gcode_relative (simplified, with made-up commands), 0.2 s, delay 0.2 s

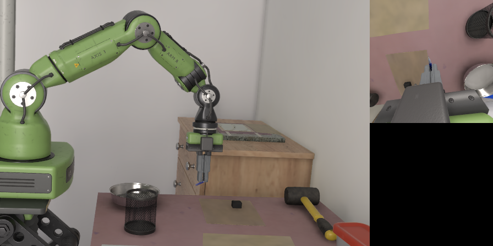R 489 61 122, 1 -11 -99, -100 -1 -1, 5. Camera 247 -1250 493, 14 98 -17, 99 -13 7

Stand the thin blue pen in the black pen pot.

G91 G1 X-25.8 Y-13.7 Z29.3 A-8.1 B0.0 C-0.2 S5.9
